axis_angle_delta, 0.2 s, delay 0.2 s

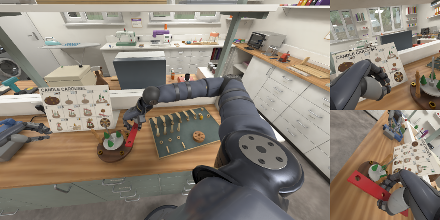R 476 -171 187, 0 -1 -100, 74 67 -1, 25, tips 15 26 125, 24 66 125, 6 66 125, -10 43 56, -22 42 51. L 685 152 212, -9 -62 -78, -69 60 -40, 5, tips 15 -37 125, 21 -57 126, 4 -57 126, -12 -57 122, -28 -60 109. Base. Head -41 43. Camera 112 -55 636, 55 -48 -68, -66 -75 0

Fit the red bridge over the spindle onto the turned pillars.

right position: 2.3 2.4 1.7; rotation: 0.00 0.00 -1.00 17.6; gripper: 1.0; thumb: 0.1 1.8 -0.5; index: -0.1 -0.9 -0.2; middle: 0.0 -0.7 -0.3; ring: 0.0 0.0 0.0; little: 0.1 0.0 0.1
left position: 0.0 0.0 0.0; gripper: 0.5; thumb: 0.0 0.1 0.1; index: 0.0 0.0 0.0; middle: 0.0 0.0 0.0; ring: 0.0 0.0 0.0; little: 0.0 0.1 0.0
base: 0.0 0.0 0.0
head: 0.1 0.0
